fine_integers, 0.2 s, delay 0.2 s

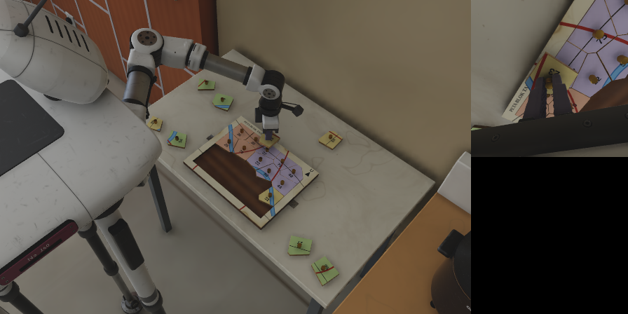R 711 -43 66, 0 0 -100, -69 -73 0, 10. Base. Camera -13 -636 1223, 41 42 -81, 71 -71 -1
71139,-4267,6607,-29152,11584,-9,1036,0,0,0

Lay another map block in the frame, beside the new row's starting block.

65525,-8101,6609,-23338,21035,-10,39,-1,4,0
